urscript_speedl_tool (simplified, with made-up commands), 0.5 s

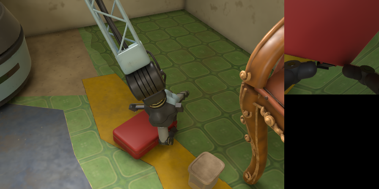R 111 668 657, 35 89 29, 21 -38 90, 39, tips 0 -36 158, 30 123 158, 0 27 159, -30 123 158. Camera 716, 1 63 78, 100 -1 0

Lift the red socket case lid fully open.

speedl(in_tool([0.001, -0.004, 0.000, 0.23, 0.05, -0.12]), a=5)
rq_move(213)
set_thumb([0.000, 0.011, 0.001])
set_index([0.000, 0.005, -0.005])
set_middle([0.000, -0.005, 0.003])
set_ring([0.000, 0.008, -0.007])
